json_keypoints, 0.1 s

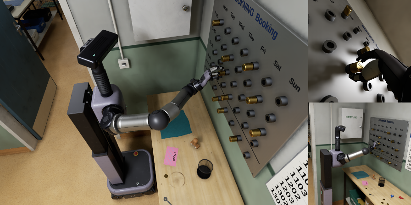R 664 -34 1340, 100 0 0, 0 0 100, 40, tips 13 13 105, 20 65 105, 5 66 105, -8 34 56. Base. Camera 279 -757 1994, 2 66 -75, 99 -12 -7
{"arm": {"points": [543.9, -33.4, 1340.3, 663.8, -34.0, 1310.0, 663.9, -33.9, 1370.3], "thumb": [12.8, 12.8, 104.6], "index": [20.2, 65.3, 105.0], "middle": [4.8, 66.0, 104.8], "ring": [-8.3, 33.8, 55.9]}, "base": [0.0, 0.0, 0.000]}

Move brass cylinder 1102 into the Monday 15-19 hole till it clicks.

{"arm": {"points": [543.7, -33.5, 1340.3, 663.7, -34.1, 1326.2, 663.7, -34.1, 1354.2], "thumb": [15.8, 38.8, 102.6], "index": [18.2, 52.3, 104.0], "middle": [2.8, 52.0, 102.8], "ring": [-8.1, 33.3, 55.6]}, "base": [-0.1, 0.0, 0.000]}
